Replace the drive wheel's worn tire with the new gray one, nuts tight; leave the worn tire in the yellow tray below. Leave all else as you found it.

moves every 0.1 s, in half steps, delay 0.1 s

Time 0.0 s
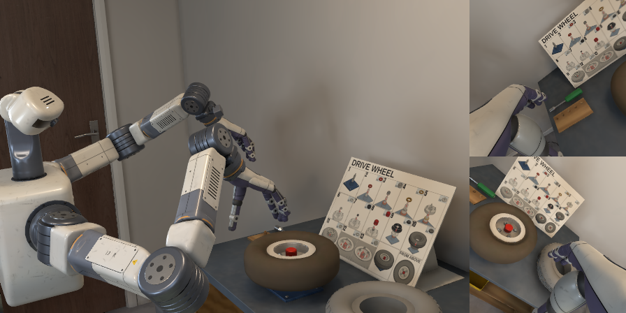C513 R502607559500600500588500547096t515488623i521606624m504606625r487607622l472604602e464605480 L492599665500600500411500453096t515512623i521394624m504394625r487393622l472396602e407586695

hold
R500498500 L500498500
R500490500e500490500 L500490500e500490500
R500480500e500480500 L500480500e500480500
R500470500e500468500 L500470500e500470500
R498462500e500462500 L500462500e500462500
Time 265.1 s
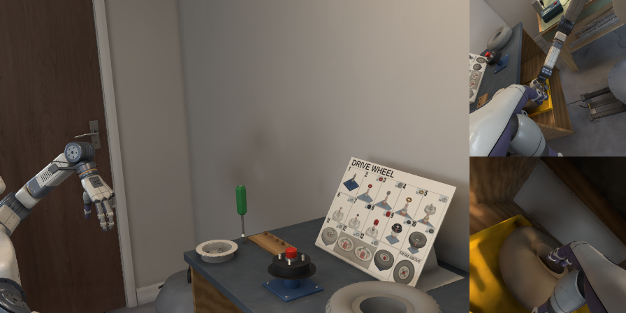C513 R493749628533593516577464553096t515491624i521600626m504603626r488603622l472602603e433694530 L382643675494600506433492573096t515512623i524394624m506394626r490460566l478461560e307640704

R420462498481444511500
R415466499478438511500e550434456
R416468502478438513500e550422472
R416470502478438513500e547416488
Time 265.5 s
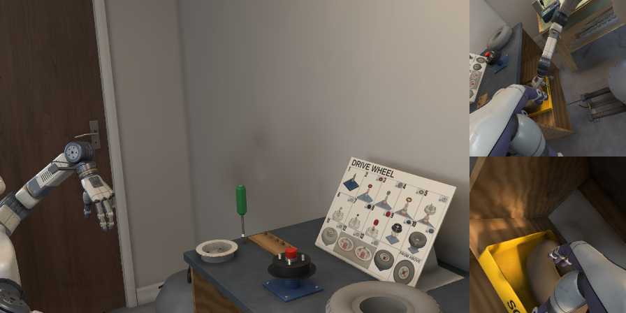C513 R476742628520597512551479583096t515491624i521603625m504603626r488603622l472602603e442682521 L382643675494600506432492573096t515512623i524394624m506394626r490460566l478461560e307640704

R416470502479436514500
R413468503479434514500
R419464501479438514500
R421460500479442514500
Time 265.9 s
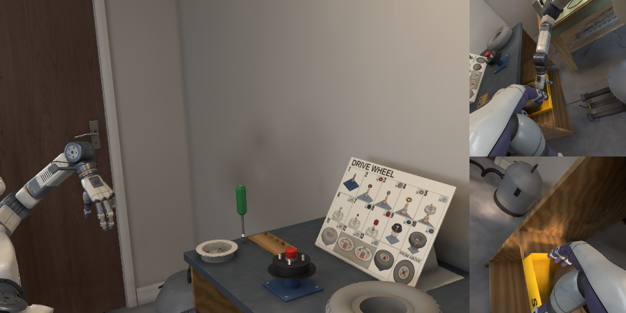C513 R458736627508600504512495599096t515491624i521603625m504603626r488603622l472602603e449667522 L382643675494600506433491573096t515512623i524394624m506394626r490460566l478461560e307640704

R431444494480456512500
R445424485481474511500
R465396476485494508500
R484374465488514505500e514424473
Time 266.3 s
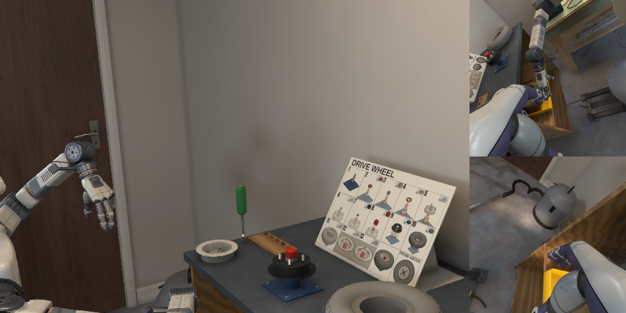C513 R446722624501600492491508599096t515491624i521603625m504603626r488603622l472602603e452656523 L382643675494600506433492573096t515512623i524394624m506394626r490460566l478461560e307640704

R495354457489528503500e512408463
R499346453489536503500
R502346452489540503500
R505342451489542503500
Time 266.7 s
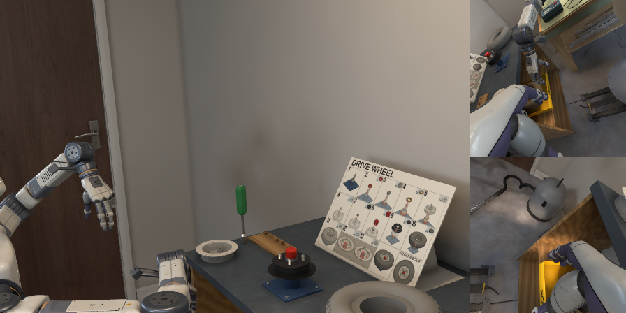C513 R445692614497599486512515598096t515491624i521603625m504603626r488603622l472602603e453639515 L382643675494600506432492573096t515512623i524394624m506394626r490460566l478461560e307640704

R506342449490540502500e490406468
R506346449490540502500e484404474
R515354445492540498500
R528368436497542496500
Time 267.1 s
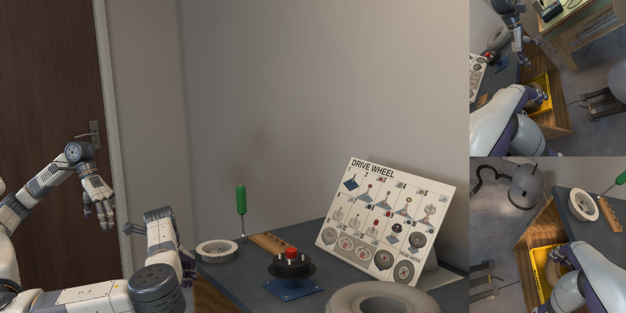C513 R446662603492598481538520590096t515491624i521603625m504603626r488603622l472602603e450621508 L382643675494600506433492573096t515512623i524394624m506394626r490460566l478461560e307640704

R549390422507542490500
R570414406515542483500
R586434393521542477500e463498387
R597450385525542472500e457516382
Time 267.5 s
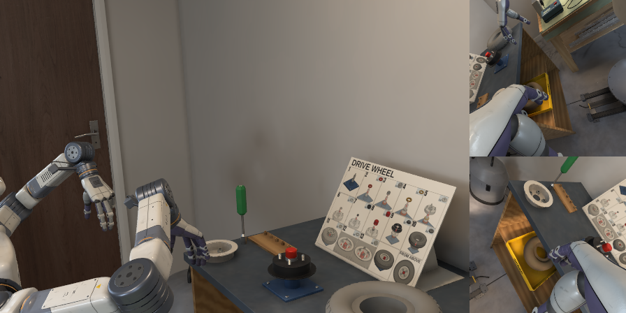C513 R459644586498600492564507576096t515491624i521603625m504603626r488603622l472602603e445617491 L382643675494600506433492573096t515512623i524394624m506394626r490460566l478461560e307640704

R602458384526540471500e453528386
R605460383527540469500e451536399
R599462389524540470500e452538413
R586468402522536475500e458530433
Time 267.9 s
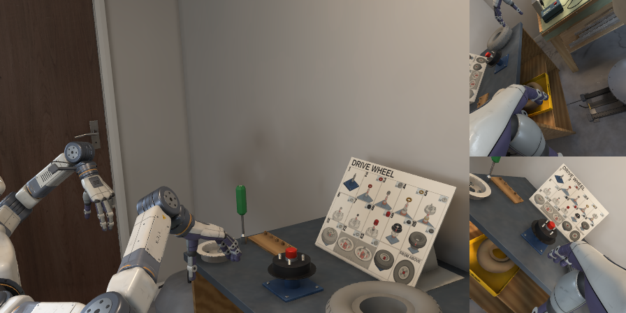C513 R480635563519598508582480554096t515491624i521603625m504603626r488603622l472602603e435623469 L382643675494600506433492573096t515512623i524394624m506394626r490460566l478461560e307640704

R567476426517526480500
R546484449512518486500
R527490469507512490500
hold
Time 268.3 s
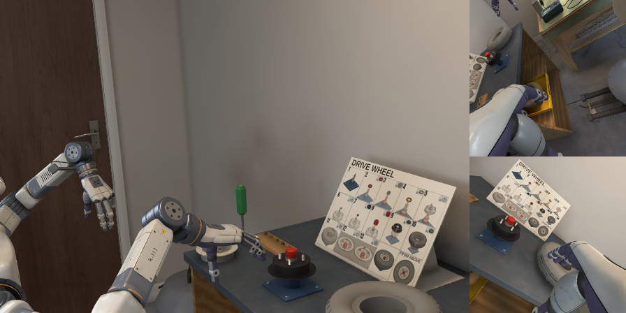C513 R491631551531594514586466539096t515491624i521603625m504603626r488603622l472602603e430627462 L382643675494600506432492573096t515512623i524394624m506394626r490460566l478461560e307640704

hold
hold
hold
R502502501
hold
